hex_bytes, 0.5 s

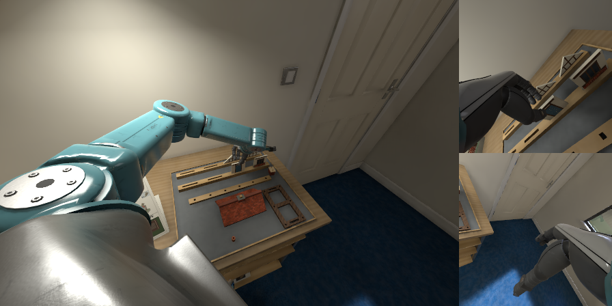R 407 310 59, 0 100 0, 68 0 73, 96, tips 15 -12 123, 21 106 124, 4 106 125. L 43 514 533, -15 99 -2, 34 4 -94, 22, tips 15 -28 124, 21 -65 126, 4 -66 125. Base. Head 43 41. Camera 619, 0 66 75, 100 0 0

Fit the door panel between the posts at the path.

80080080080080080000080080080080080080080080080082E8039648178077FAC49800800800800800800800800800800800800800800
